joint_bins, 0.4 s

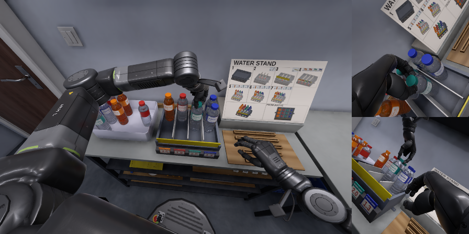R joints 55 76 -88 136 -55 -23 117, 387 -133 150, 52 49 -71, 52 48 71, 16, tips 15 31 124, 24 62 126, 6 62 126, -10 40 66, -21 39 60. L joints 91 33 -78 108 61 -81 59, 504 63 230, 0 0 -100, -96 27 0, 22, tips 14 -27 124, 24 -63 125, 6 -65 126, -10 -43 56, -22 -42 51. Torso joints 276. Base. Head 19 45. Camera 95 25 585, 63 23 -74, 32 -95 -2

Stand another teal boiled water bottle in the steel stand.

128 128 128 128 128 128 128 42 128 128 128 128 128 128 128 128 128 128 128 128 128 128 128 126 129 127 129 125 129 129 19 127 133 131 128 126 129 128 124 129 128 128 128 128 128 128 128 128 128 128 128 128
